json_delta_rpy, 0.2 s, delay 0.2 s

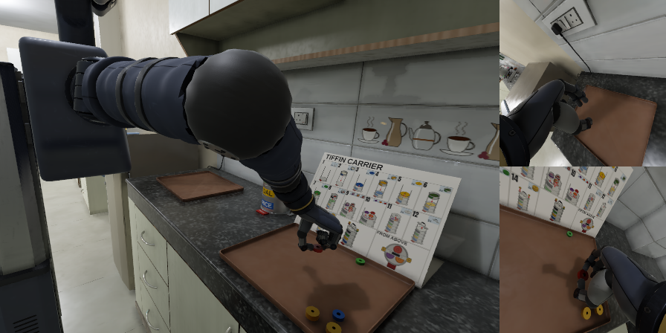R 442 -430 96, 0 0 -100, 89 -46 0, 9, tips 18 30 106, 18 64 108, 6 44 65, -10 42 58, -22 41 52. L 591 356 317, 0 0 -100, -65 -76 0, 31, tips 14 -23 124, 24 -70 125, 6 -70 125, -10 -40 66, -22 -39 60. Base. Camera -26 -742 426, 61 76 -23, 78 -62 4

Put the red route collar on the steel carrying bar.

{"right": {"position": {"x": 20.6, "y": 37.1, "z": 24.3}, "rotation": {"roll": 0.1, "pitch": 0.1, "yaw": 3.8}, "grip": 0.05}, "left": {"grip": 0.32}}
